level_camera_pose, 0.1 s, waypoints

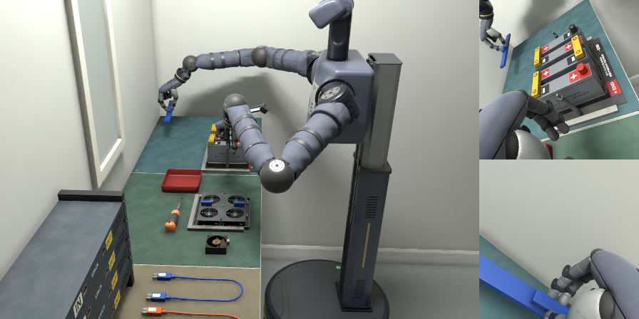R -313 771 2068, 0 100 0, -100 0 -2, 10, tips 15 32 124, 24 58 126, 6 58 125, -9 40 58, -21 40 53. L -21 725 1550, 0 100 1, 24 1 -97, 27, tips 15 -26 124, 24 -68 125, 6 -67 125, -10 -40 66, -21 -39 60. Base. Camera 874, 0 45 90, 100 0 0
R422693767500600500400500498010t500500500i500500500m500500500r500500500l500500500 L495681637500600501524501403027t500500500i500500500m500500500r500500500l500500500 B500500500

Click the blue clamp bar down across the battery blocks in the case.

R424680760500600499400500499000t502523491i498488496m500489495r499501499l500501499 L495681629500600501524501403027t500501500i500499500
